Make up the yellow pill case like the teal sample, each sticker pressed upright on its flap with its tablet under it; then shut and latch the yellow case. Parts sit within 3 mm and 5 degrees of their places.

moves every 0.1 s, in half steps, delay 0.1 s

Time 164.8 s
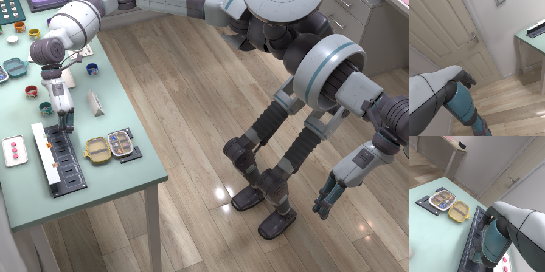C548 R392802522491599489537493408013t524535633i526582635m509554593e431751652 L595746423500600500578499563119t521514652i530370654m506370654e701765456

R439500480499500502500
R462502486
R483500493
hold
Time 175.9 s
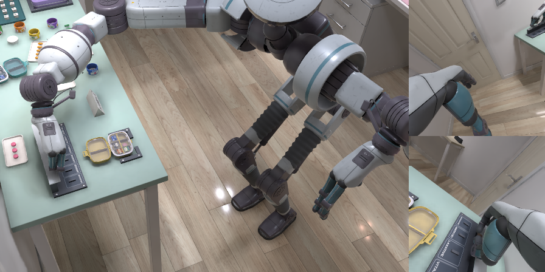C548 R396806484489599489538494408003t524541633i527574634m509554592e425754618 L595746423500600500578499563119t521514652i530370654m506370654e701765456

Rm500501501
Rt500502500i500500501
Rt500506500i500496501
Rt500503500i500499500m500500499
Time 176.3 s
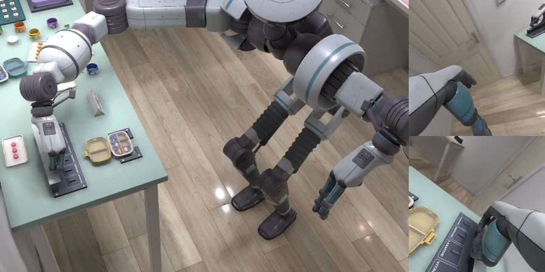C548 R396805484489599489538494408003t524541633i527574635m509555593e425754618 L595746423500600500578499563119t521514652i530370654m506370654e701765456

Rt500502500i500499500m500500497
Rt500501499i500499499m500499496
Ri500499500m500500496
Rm500500496
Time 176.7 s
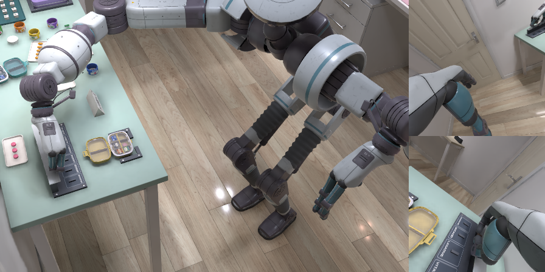C548 R396806484489599489538494408000t524544633i527573634m509554589e425754618 L595746423500600500578499563119t521514652i530370654m506370654e701765456

hold
hold
R498498499t500501500m500500499
R500494500
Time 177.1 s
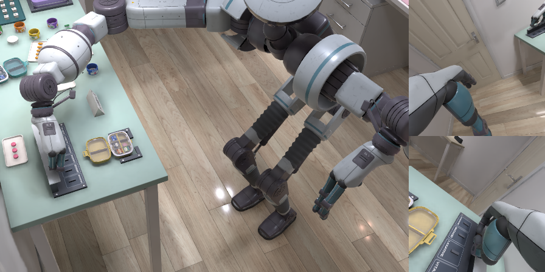C548 R396806484489599489538494408000t524544632i527572634m509555586e425754618 L595746423500600500578499563119t521514652i530370654m506370654e701765456

R503490503
R509488504i500499500
R516488508t500500501i500500501m500500507
R526488513501500498500e501488521
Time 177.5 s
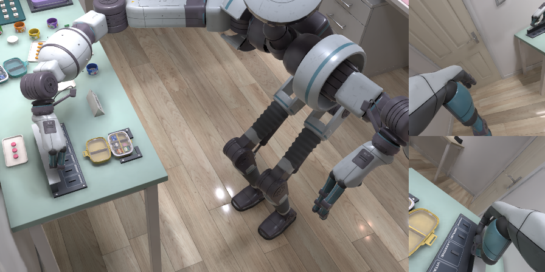C548 R398803485489599489538494408000t524545632i527572635m509554587e425753620 L595746423500600500578499563119t521514652i530370654m506370654e701765456

R535494524504502493500t500501500i500499500m500500503e501488527
R547498535506502485500t500501500i500499500m500500502e501492529
R562506547509502480500t500502499i500498499m500500499e502500538
R574508557513504474500t499500500i500500501m500500502e506502549
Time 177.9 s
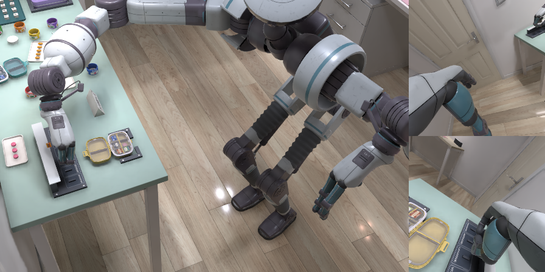C548 R407803491497600493536495407000t525546633i527571635m509554592e426751626 L595746423500600501578499563119t521514652i530370654m506370654e701765456

R581510561513504473500e506504547
R583510561514504471500t500499501e508504550
R566510548511502476500e506504539
R535504526i500500499e503500519
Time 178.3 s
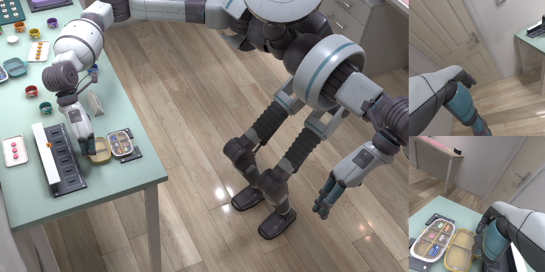C548 R424805504515599501533496406000t524545633i527572636m509554593e427752636 L595746423500600500578499563119t521514652i530370654m506370654e701765456

Re501500504
R499500498502500499500
hold
R500500500
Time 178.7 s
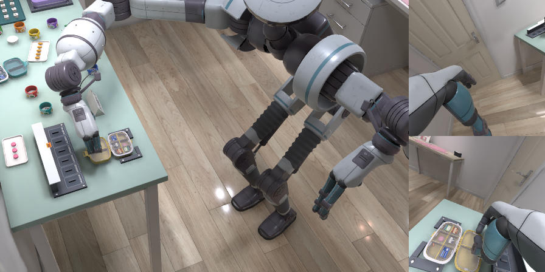C548 R425805504517599503533497406000t524545634i527572635m509554593e427752636 L595746423500600500578499563119t521514652i530370654m506370654e701765456

hold
R500500500
hold
hold
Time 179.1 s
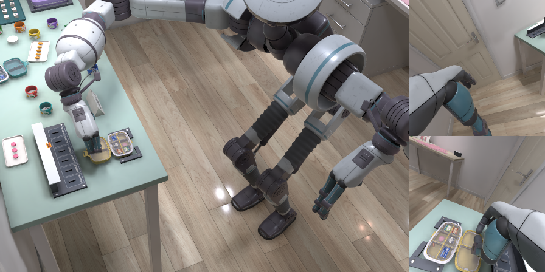C548 R425805504517599503533497406000t524545634i527572635m509554593e427752636 L595746423500600500578499563119t521514652i530370654m506370654e701765456

hold
hold
hold
hold
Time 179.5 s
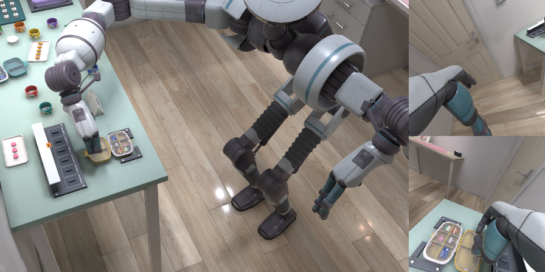C548 R425805504517599503533497406000t524545634i527572635m509554593e427752636 L595746423500600500578499563119t521514652i530370654m506370654e701765456

hold
hold
hold
hold
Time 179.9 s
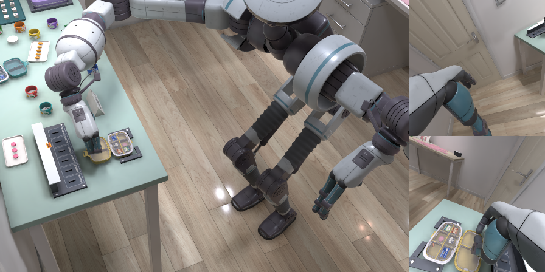C548 R425805504517599503533497406000t524545634i527572635m509554593e427752636 L595746423500600500578499563119t521514652i530370654m506370654e701765456

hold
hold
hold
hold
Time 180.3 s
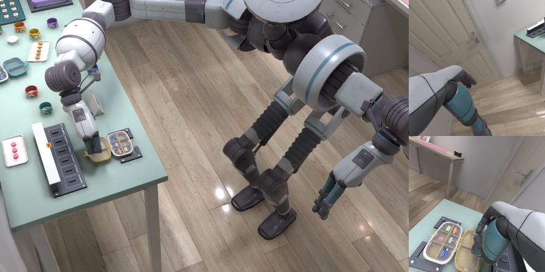C548 R425805504517599503533497406000t524545634i527572635m509554593e427752636 L595746423500600500578499563119t521514652i530370654m506370654e701765456

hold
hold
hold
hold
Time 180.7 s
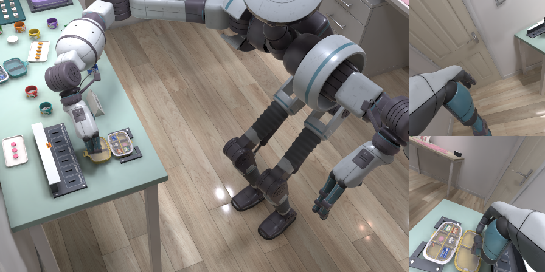C548 R425805504517599503533497406000t524545634i527572635m509554593e427752636 L595746423500600500578499563119t521514652i530370654m506370654e701765456

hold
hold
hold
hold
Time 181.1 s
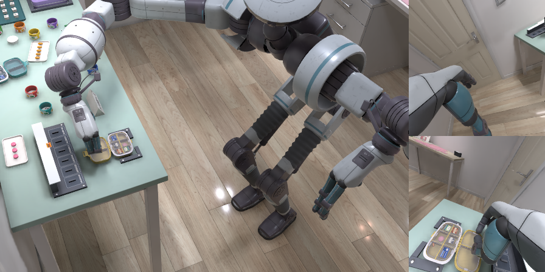C548 R425805504517599503533497406000t524545634i527572635m509554593e427752636 L595746423500600500578499563119t521514652i530370654m506370654e701765456

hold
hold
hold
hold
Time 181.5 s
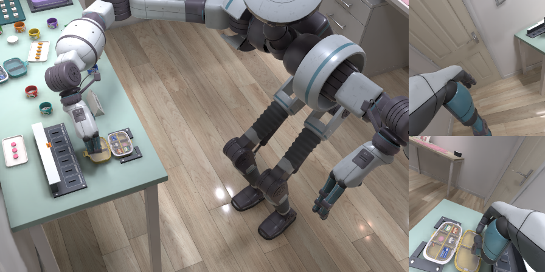C548 R425805504517599503533497406000t524545634i527572635m509554593e427752636 L595746423500600500578499563119t521514652i530370654m506370654e701765456

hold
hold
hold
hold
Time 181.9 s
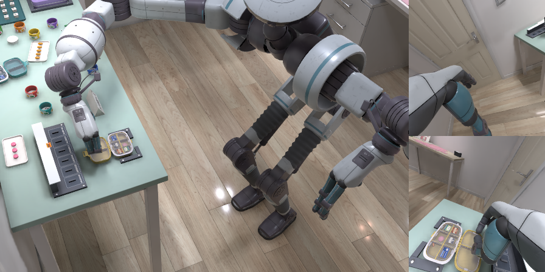C548 R425805504517599503533497406000t524545634i527572635m509554593e427752636 L595746423500600500578499563119t521514652i530370654m506370654e701765456

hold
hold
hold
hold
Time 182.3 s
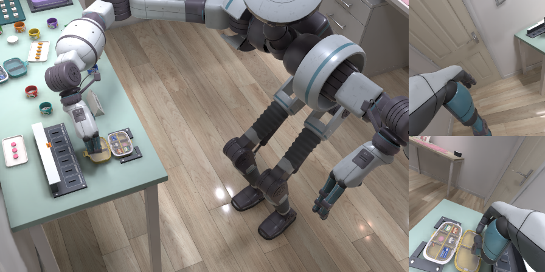C548 R425805504517599503533497406000t524545634i527572635m509554593e427752636 L595746423500600500578499563119t521514652i530370654m506370654e701765456

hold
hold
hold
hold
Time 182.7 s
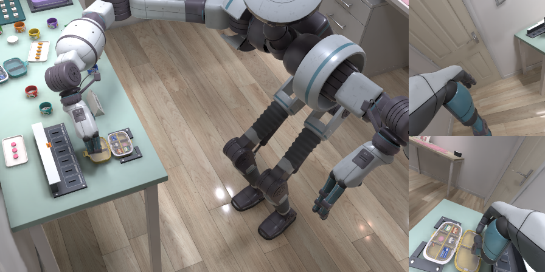C548 R425805504517599503533497406000t524545634i527572635m509554593e427752636 L595746423500600500578499563119t521514652i530370654m506370654e701765456

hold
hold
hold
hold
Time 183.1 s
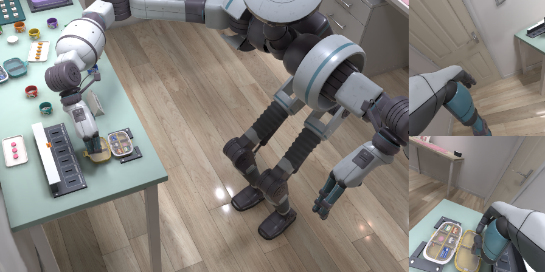C548 R425805504517599503533497406000t524545634i527572635m509554593e427752636 L595746423500600500578499563119t521514652i530370654m506370654e701765456

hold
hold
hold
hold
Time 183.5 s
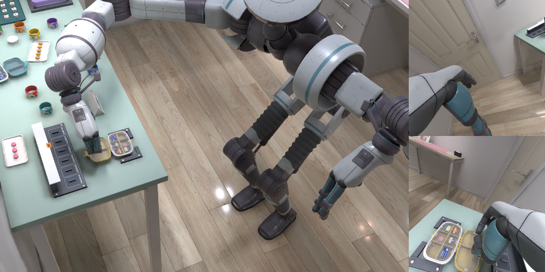C548 R425805504517599503533497406000t524545634i527572635m509554593e427752636 L595746423500600500578499563119t521514652i530370654m506370654e701765456

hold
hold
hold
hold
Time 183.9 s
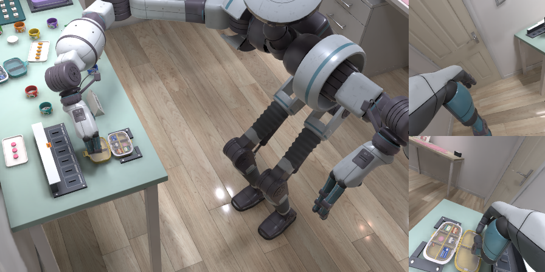C548 R425805504517599503533497406000t524545634i527572635m509554593e427752636 L595746423500600500578499563119t521514652i530370654m506370654e701765456

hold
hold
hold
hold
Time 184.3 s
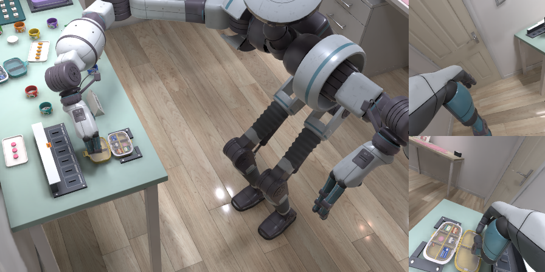C548 R425805504517599503533497406000t524545634i527572635m509554593e427752636 L595746423500600500578499563119t521514652i530370654m506370654e701765456

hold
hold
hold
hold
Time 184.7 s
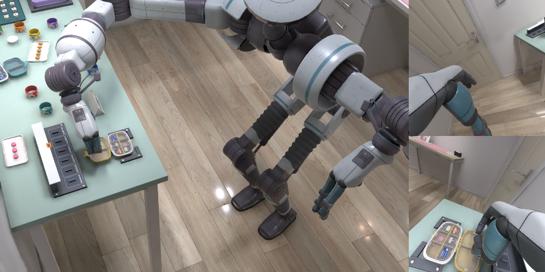C548 R425805504517599503533497406000t524545634i527572635m509554593e427752636 L595746423500600500578499563119t521514652i530370654m506370654e701765456

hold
R503500503
R509500504
R516500508
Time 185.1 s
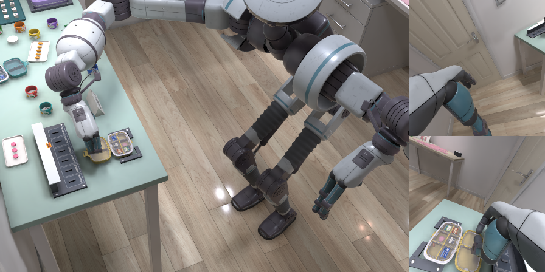C548 R426805505517599503533497406000t524545634i527572635m509554593e427752637 L595746423500600500578499563119t521514652i530370654m506370654e701765456

R522502512
R529502516
R533502517
R537502518
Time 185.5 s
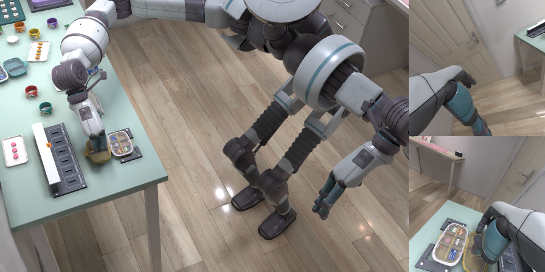C548 R431805508516599503533497406000t524545634i527572635m509554593e428752641 L595746423500600500578499563119t521514652i530370654m506370654e701765456

R537502518
R536502520e506496524
R536502520e506492524
R537502518e505494520
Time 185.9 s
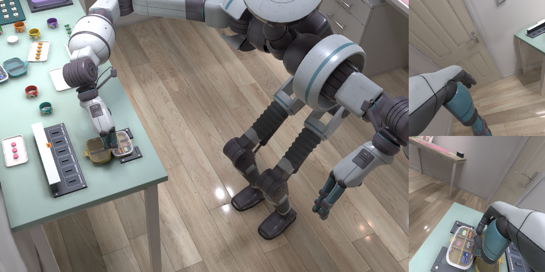C548 R438806511516599503533497405000t524545634i527572635m509554593e429751646 L595746423500600500578499563119t521514652i530370654m506370654e701765456

R533502517e505498520
R527502515
R522500512
R516500508
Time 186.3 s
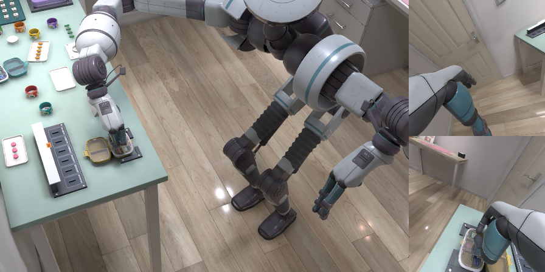C548 R445806515516599503533497406000t524545634i527572635m509554593e430751649 L595746423500600500578499563119t521514652i530370654m506370654e701765456

R509500504
hold
hold
R500500500
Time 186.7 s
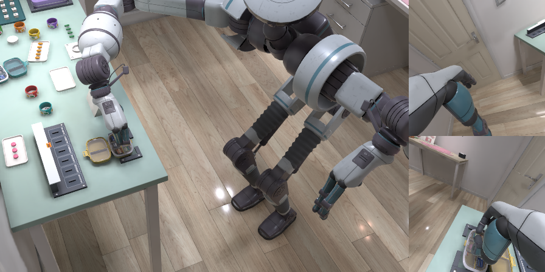C548 R446806515517599503533497406000t524545634i527572635m509554593e430751650 L595746423500600500578499563119t521514652i530370654m506370654e701765456

hold
hold
hold
hold
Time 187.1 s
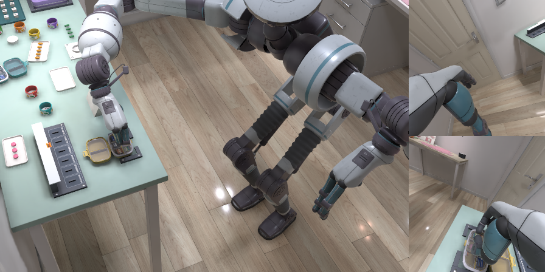C548 R446806515517599503533497406000t524545634i527572635m509554593e430751650 L595746423500600500578499563119t521514652i530370654m506370654e701765456

hold
hold
hold
hold
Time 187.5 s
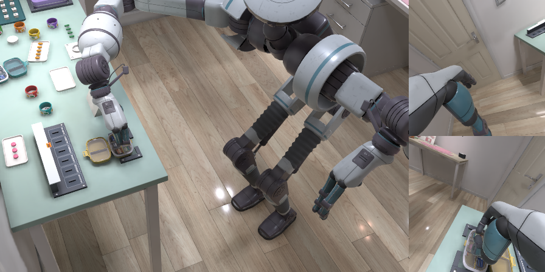C548 R446806515517599503533497406000t524545634i527572635m509554593e430751650 L595746423500600500578499563119t521514652i530370654m506370654e701765456

hold
hold
hold
hold
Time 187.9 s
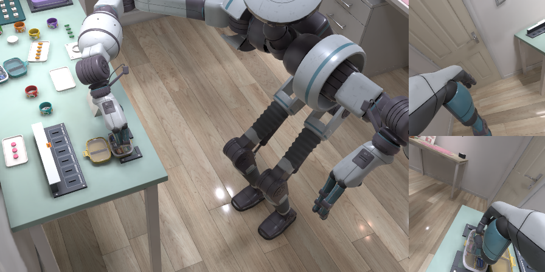C548 R446806515517599503533497406000t524545634i527572635m509554593e430751650 L595746423500600500578499563119t521514652i530370654m506370654e701765456

hold
hold
R501502498
R499506498
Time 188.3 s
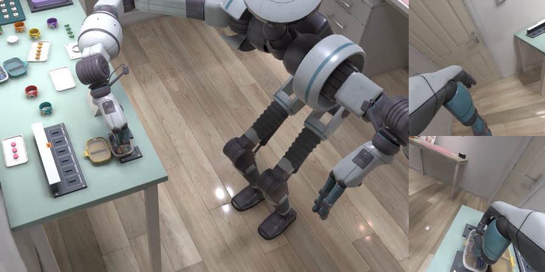C548 R446806515517599503533497406000t524545634i527572635m509554593e430751650 L595746423500600500578499563119t521514652i530370654m506370654e701765456

R499508496
R500510494
R500510494
R499510496
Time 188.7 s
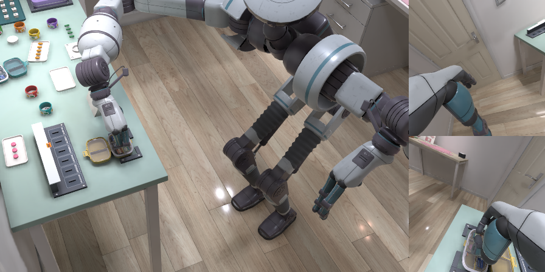C548 R446808514517599503533497406000t524545634i527572635m509554593e430752649 L595746423500600500578499563119t521514652i530370654m506370654e701765456

R501506498
R502506501
R501506502
R501506502
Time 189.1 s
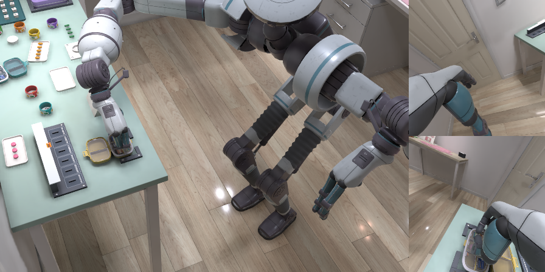C548 R446809514517599503533497406000t524545634i527572635m509554593e430753649 L595746423500600500578499563119t521514652i530370654m506370654e701765456

R501504502
R503502503
R503502503
hold
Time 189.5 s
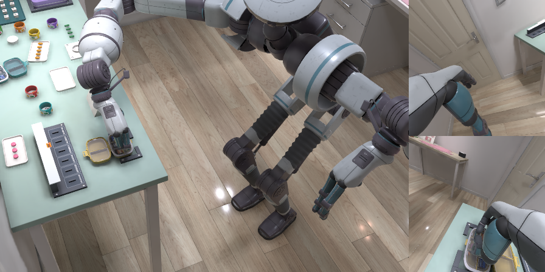C548 R446810514517599503533497406000t524545634i527572635m509554593e430753649 L595746423500600500578499563119t521514652i530370654m506370654e701765456

R502500501
hold
hold
hold
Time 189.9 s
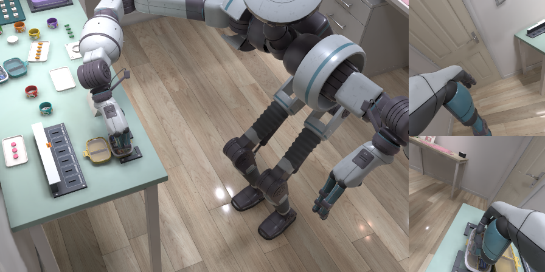C548 R447810514517599503533497406000t524545634i527572635m509554593e430753649 L595746423500600500578499563119t521514652i530370654m506370654e701765456

hold
hold
hold
R499502502
R499502504
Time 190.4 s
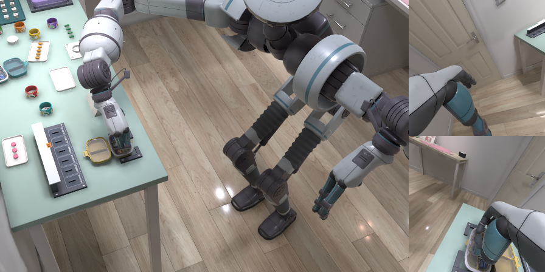C548 R447810515517599503533497406000t524545634i527572635m509554593e430753649 L595746423500600500578499563119t521514652i530370654m506370654e701765456

R498502506
R498500506
R498502506
R498502506
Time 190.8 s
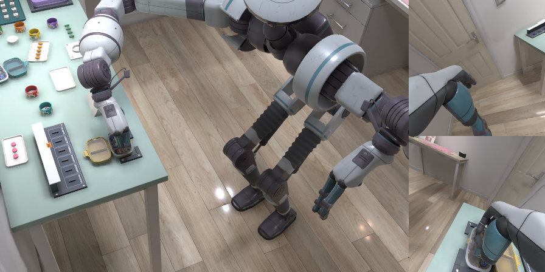C548 R446810516517599503533497406000t524545634i527572635m509554593e431753650 L595746423500600500578499563119t521514652i530370654m506370654e701765456

R498502506
R497502505
R497504505
R497506505
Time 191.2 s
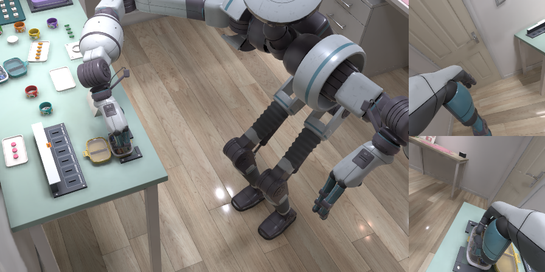C548 R446811517517599503533497406000t524545634i527572635m509554593e431753651 L595746423500600500578499563119t521514652i530370654m506370654e701765456

R498506506
R498506506
R499506504
R499506504
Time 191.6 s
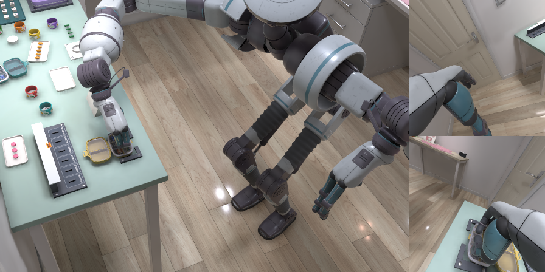C548 R445812518517599503533497406000t524545634i527572635m509554593e431754652 L595746423500600500578499563119t521514652i530370654m506370654e701765456

R499506502
R499506502
hold
hold
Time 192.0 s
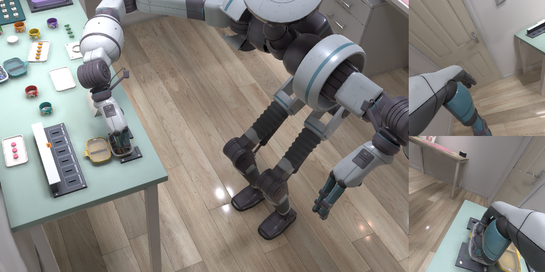C548 R445813518517599503533497406000t524545634i527572635m509554593e431754653 L595746423500600500578499563119t521514652i530370654m506370654e701765456

hold
hold
hold
R498500499500496500500e498490499
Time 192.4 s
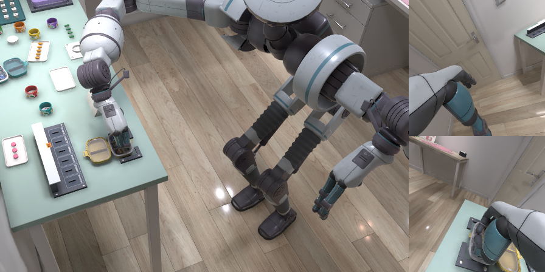C548 R445813518517599503533497406000t524545634i527572635m509554593e431754653 L595746423500600500578499563119t521514652i530370654m506370654e701765456

R498500499500494500500e498494493
R498500499500492500500
R500500500500492500500
R499500502500492500500
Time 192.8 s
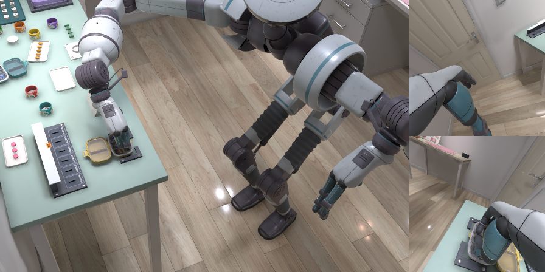C548 R445813518516599503537497407000t524545634i527572635m509554593e431754652 L595746423500600500578499563119t521514652i530370654m506370654e701765456

R500500500500492500500
R500500500500494500500
R500500500500494500500
hold
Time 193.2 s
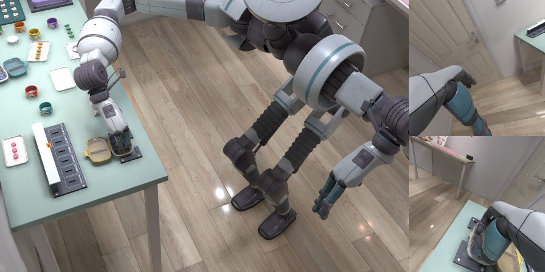C548 R445813518516599504542497409000t524545634i527572635m509554593e431754651 L595746423500600500578499563119t521514652i530370654m506370654e701765456

hold
hold
hold
hold
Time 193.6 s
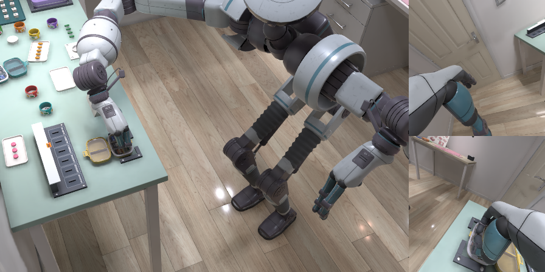C548 R445813519516599504542497409000t524545634i527572635m509554593e431754650 L595746423500600500578499563119t521514652i530370654m506370654e701765456

R500502500
hold
R500504500
hold
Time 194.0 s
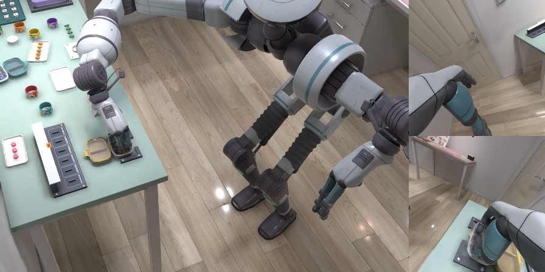C548 R445813519516599504542497409000t524545634i527572635m509554593e431755650 L595746423500600500578499563119t521514652i530370654m506370654e701765456

hold
hold
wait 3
Rt500497500i500503501
hold
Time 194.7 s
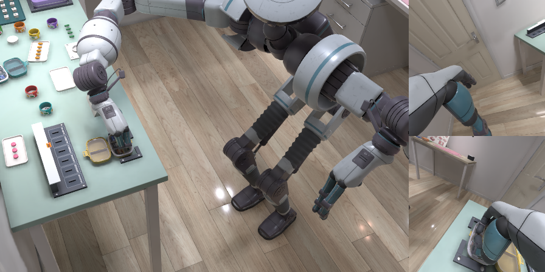C548 R445814519516599504542497409000t524545634i527572635m509554593e431755650 L595746423500600500578499563119t521514652i530370654m506370654e701765456

Ri500503500
hold
hold
hold
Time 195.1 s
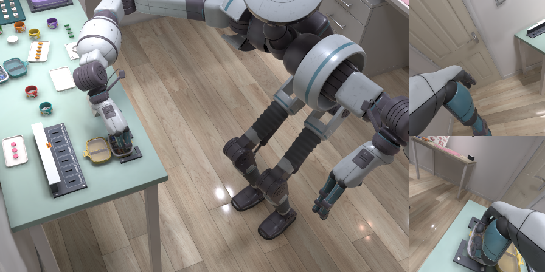C548 R445814519516599504542497409002t524542634i527575635m509554593e431755650 L595746423500600500578499563119t521514652i530370654m506370654e701765456

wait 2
R501502498
R501504496
hold
R501502498
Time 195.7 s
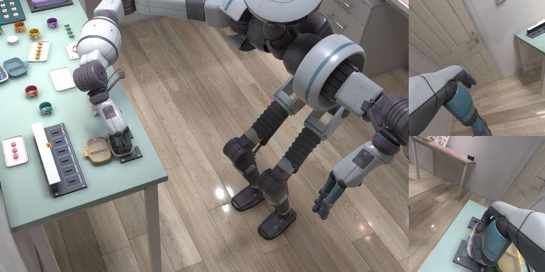C548 R445814518516599504542497409002t524542633i527575635m509554593e431755650 L595746423500600500578499563119t521514652i530370654m506370654e701765456

hold
hold
hold
R501502502t500499500
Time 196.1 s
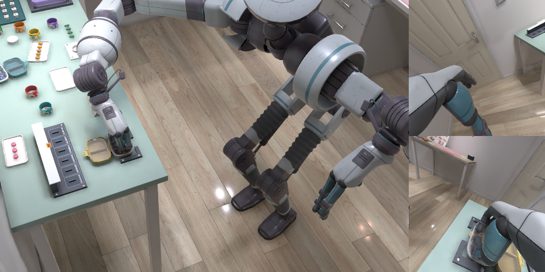C548 R445814518516599504542497409002t524542633i527575635m509554593e430755650 L595746423500600500578499563119t521514652i530370654m506370654e701765456

R501502504
R501502504t500499500
hold
hold
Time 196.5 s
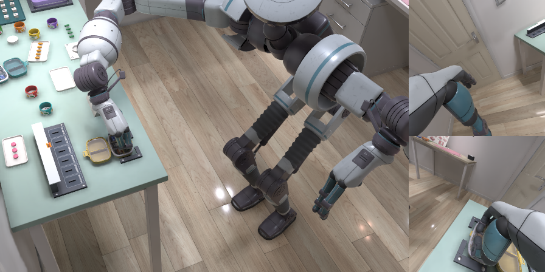C548 R445814519516599504542497409002t524542633i527575635m509554593e431755650 L595746423500600500578499563119t521514652i530370654m506370654e701765456

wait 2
R499500502
R499500502499500498500
R500500500497500497500t500498501
R500500500494500498500t500499500
